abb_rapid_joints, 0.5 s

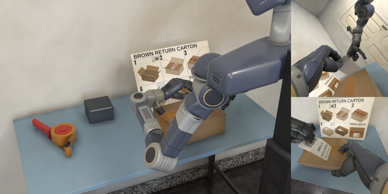R joints 55 71 -118 136 15 -62 126, 353 -37 164, 3 62 -78, 98 -19 -11, 72, tips 15 3 125, 24 90 126, 6 90 126, -10 40 66, -21 39 60. L joints 67 34 -75 88 127 -82 -84, 398 77 217, -2 -85 -53, 1 53 -85, 0, tips 15 -45 123, 21 -56 125, 4 -56 125, -13 -52 121, -28 -54 109. Torso joints 570. Base. Camera -826 867 1053, 78 -37 -51, -44 -90 -2
T_ROB_R: MoveAbsJ [55.1,71.3,-118.3,135.7,14.6,-62.0,125.5], vmax, fine, tool0;
T_ROB_R: g_MoveTo 71.9;
T_ROB_R: Set_thumb [15.1,3.3,124.8];
T_ROB_R: Set_index [23.6,90.3,125.6];
T_ROB_R: Set_middle [5.7,90.1,125.8];
T_ROB_R: Set_ring [-9.6,40.4,65.8];
T_ROB_R: Set_little [-21.2,38.9,59.9];
T_ROB_L: MoveAbsJ [67.3,34.1,-74.9,87.9,127.2,-81.8,-84.0], vmax, fine, tool0;
T_ROB_L: g_MoveTo 0.0;
T_ROB_L: Set_thumb [15.4,-45.2,122.9];
T_ROB_L: Set_index [21.0,-56.2,125.1];
T_ROB_L: Set_middle [3.7,-56.1,124.7];
T_ROB_L: Set_ring [-12.6,-51.9,121.1];
T_ROB_L: Set_little [-28.1,-53.9,108.8];
Set_torso [570.4];
Set_base [0.0,0.0,0.0];

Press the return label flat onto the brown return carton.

T_ROB_R: MoveAbsJ [55.0,71.3,-118.1,135.5,14.7,-61.9,125.5], vmax, fine, tool0;
T_ROB_R: g_MoveTo 71.6;
T_ROB_R: Set_thumb [15.1,4.0,124.7];
T_ROB_R: Set_index [23.5,90.0,125.6];
T_ROB_R: Set_middle [5.4,90.5,125.8];
T_ROB_R: Set_ring [-9.7,39.9,65.5];
T_ROB_R: Set_little [-21.0,38.9,59.9];
T_ROB_L: MoveAbsJ [67.0,34.1,-74.7,87.6,127.3,-81.7,-84.1], vmax, fine, tool0;
T_ROB_L: g_MoveTo 0.3;
T_ROB_L: Set_thumb [17.2,-53.3,119.9];
T_ROB_L: Set_index [20.8,-48.3,122.1];
T_ROB_L: Set_middle [4.1,-52.8,123.9];
T_ROB_L: Set_ring [-12.6,-51.1,121.1];
T_ROB_L: Set_little [-28.0,-53.8,108.9];
Set_base [0.1,0.0,0.0];
